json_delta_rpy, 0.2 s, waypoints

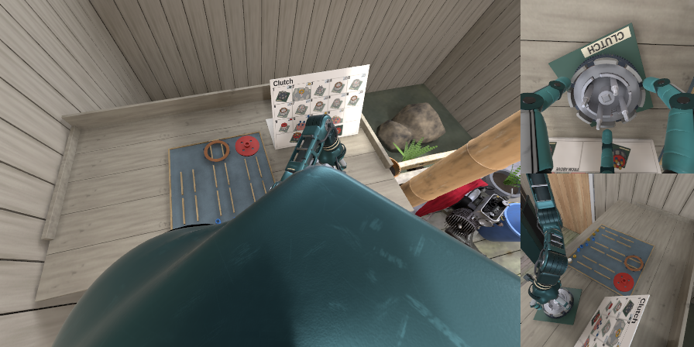R 107 -509 74, 0 0 -100, 93 37 0, 120, tips 0 -69 153, 59 34 152, -59 34 152. Base. Head -53 63. Camera 68 -51 776, 28 -36 -89, -79 -61 0

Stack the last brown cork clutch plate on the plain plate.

{"arm": {"position": {"x": 0.8, "y": 0.4, "z": 22.9}, "rotation": {"roll": 0.0, "pitch": 0.0, "yaw": 1.0}, "grip": 0.78, "thumb": {"thumb_x": 0.0, "thumb_y": 2.0, "thumb_z": 0.0}, "index": {"index_x": -2.0, "index_y": -1.0, "index_z": 0.0}, "middle": {"middle_x": 1.0, "middle_y": -1.0, "middle_z": 0.0}}, "base": {"forward": 0.2, "left": 0.0, "turn_left": 0.0}, "head": {"pan": 0.1, "tilt": 0.0}}
